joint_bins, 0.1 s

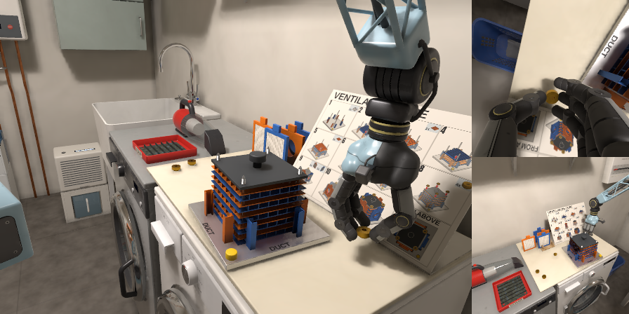R joints 59 44 34 99 -32 46 -98, 628 -391 82, 1 0 -100, 4 100 0, 21, tips 0 -19 175, 30 15 176, 0 25 179, -30 14 176. Torso joints 528. Base. Camera 92 -519 402, 71 60 -36, 65 -76 3

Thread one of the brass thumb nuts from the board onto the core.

134 125 140 130 126 135 98 10 128 128 128 128 128 128 128 128 128 128 128 128 129 128 128 128
